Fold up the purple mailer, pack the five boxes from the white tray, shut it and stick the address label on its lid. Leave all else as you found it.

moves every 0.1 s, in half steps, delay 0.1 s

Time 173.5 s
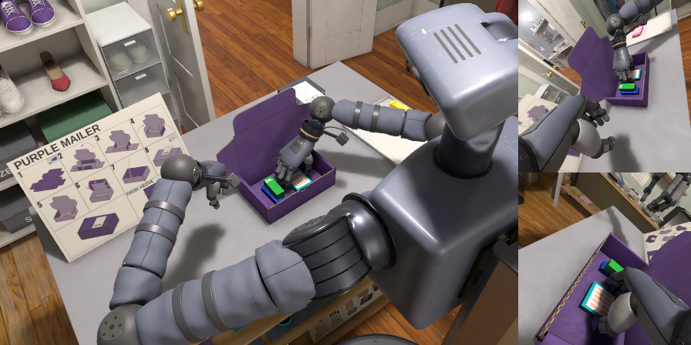C547 R506743468500600500418500443050t515512624i521578625m504577625r487577622l473590609e598695460 L457704423500600500475500403028t515475625i521431625m504432625r488431622l472429610e433668323

Rt500498500i500503500m500503500r500503500l500503499
Rt500497500i500504500m500504500r500505500l500504498
Rt500496500i500505500m500506500r500507500l499505498
Rt500498500l500502499
Rm500503500l499500500
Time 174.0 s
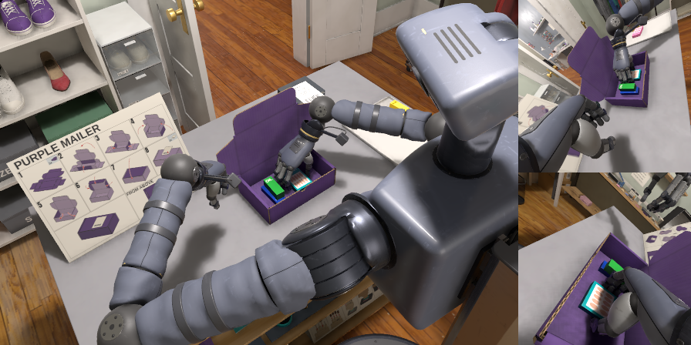C547 R506743468500600500418500442059t515508624i521582625m504582625r488582622l473592608e598695460 L457704423500600500475500403028t515475625i521431625m504432625r488431622l472429610e433668323

Rt500501500l500499501
Rl499498501
Rl499500500
hold
hold
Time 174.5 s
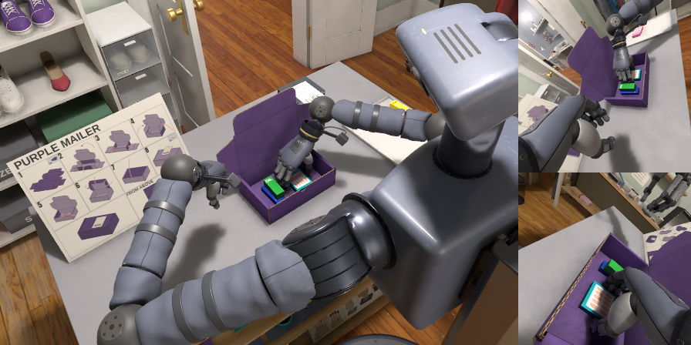C547 R506743468500600500418500442061t515508624i521584625m504585625r487585622l472589609e598695460 L457704423500600500475500403028t515475625i521431625m504432625r488431622l472429610e433668323

R500454500
R500416500
R500436500
hold
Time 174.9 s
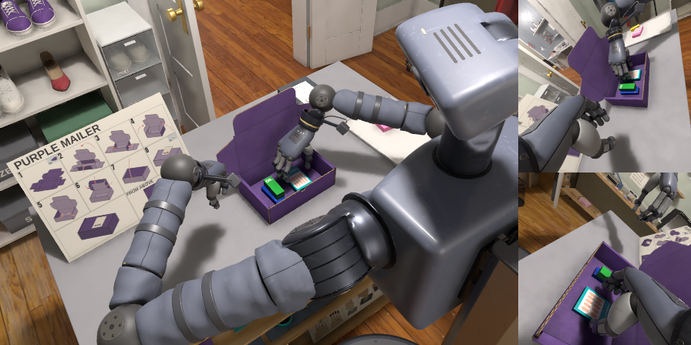C547 R506732468500600500418500443061t515508624i521584625m504585625r487585622l472588610e598693462 L457704423500600500475500403028t515475625i521431625m504432625r488431622l472429610e433668323

hold
R500500502
hold
hold
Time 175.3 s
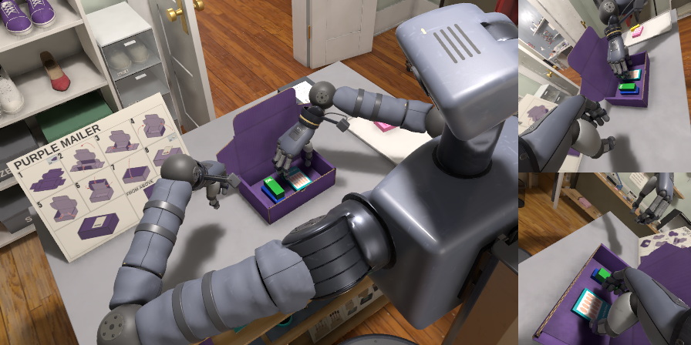C547 R506731468500600500418500442061t515508624i521584625m504585625r487585622l472588610e598692463 L457704423500600500475500403028t515475625i521431625m504432625r488431622l472429610e433668323

R519466511t500492500i500509500m500508500r500509500l500507497
R541438524t500490500i500511500m500511500r500511500
R565452540m500509500l500507497
R582480550l499506498
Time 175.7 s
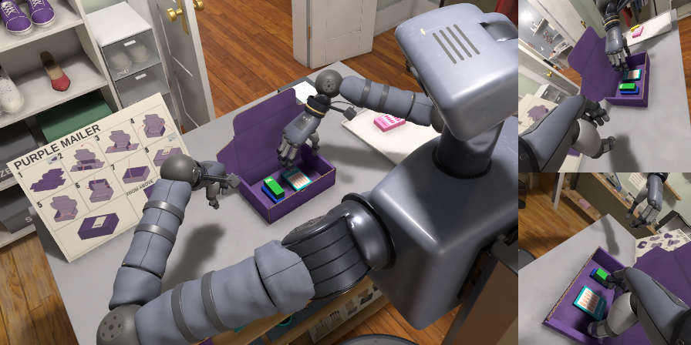C547 R512723472500600500418500442078t515501625i521594626m504593626r487594622l473591609e602689465 L457704423500600500475500403028t515475625i521431625m504432625r488431622l472429610e433668323

R589492555
R589496557
R583500558500504500500
R576502559500510500500e556482502
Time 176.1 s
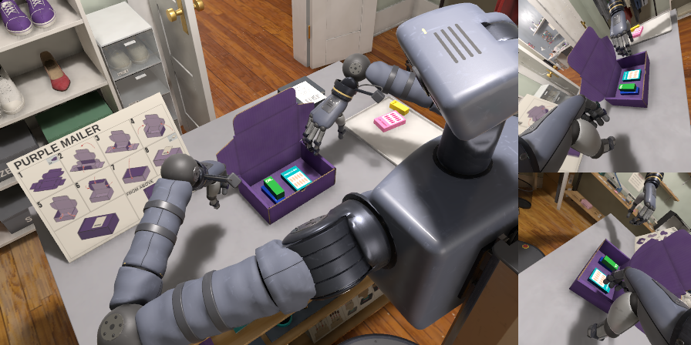C547 R531721484500600500418500443082t515498624i521595625m504595626r487596622l472596607e616687466 L457704423500600500474500403028t515475625i521431625m504432625r488431622l472429610e433668323

R561504551500526498500
R547502541500544498500
R542504534500552500500
R542502532500552500500
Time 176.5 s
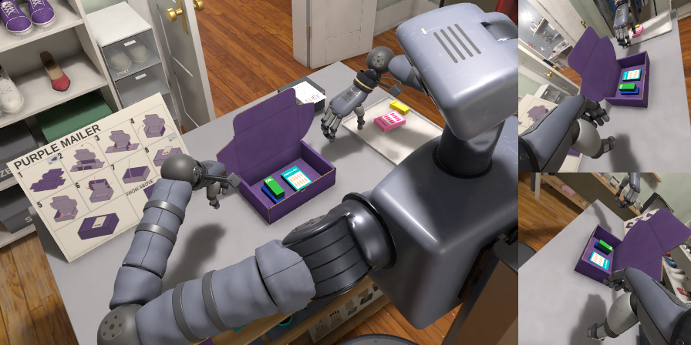C547 R544722494500600500407500464082t515498624i521595625m504595626r487596622l472596607e629684465 L457704423500600500475500403028t515475625i521431625m504432625r488431622l472429610e433668323

R540502532500552500500
R540502534500552500500
R542502534500552500500
R542502534502552500500
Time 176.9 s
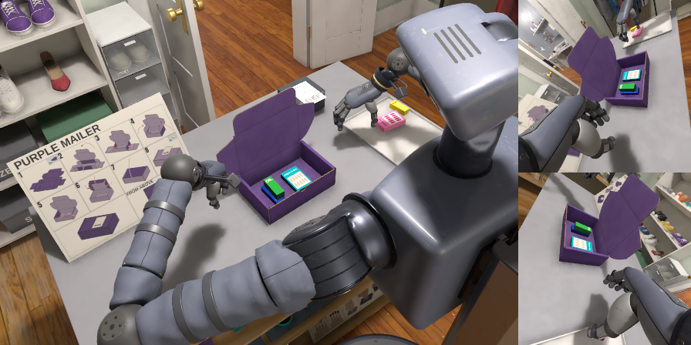C547 R553722502500600499400500504082t515498624i521595625m504595626r487596622l472596607e641683461 L457704423500600500475500403028t515475625i521431625m504432625r488431622l472429610e433668323

R542502534502552500500
R540502534500552500500
R540504532500552500500
R542504534500552500500
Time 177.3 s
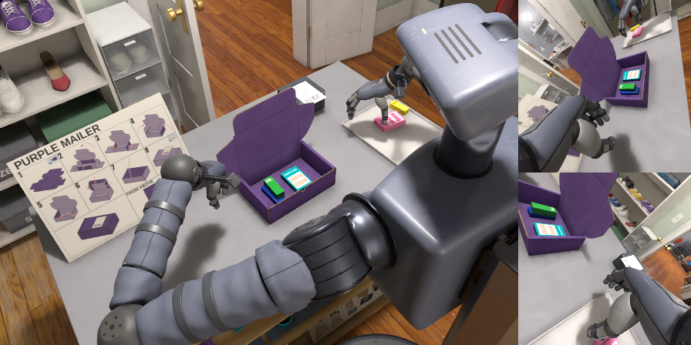C547 R562723509500600500410500543082t515498624i521595625m504595626r487596622l472596607e649681457 L457704423500600500475500403028t515475625i521431625m504432625r488431622l472429610e433668323

R542504534500552500500
R540506532500552500500
R540510532500552498500
R540514534500550498500
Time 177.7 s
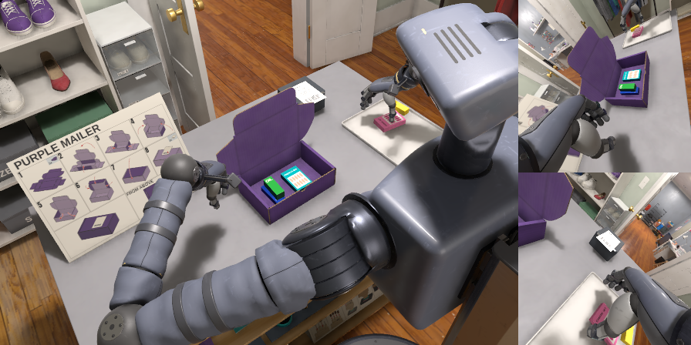C547 R571724517499600500433500575082t515498624i521595625m504595626r487596622l472596607e654680454 L457704423500600500475500403028t515475625i521431625m504432625r488431622l472429610e433668323

R545526539500540500500
R549534539500526500500
R533526525500514500500
hold
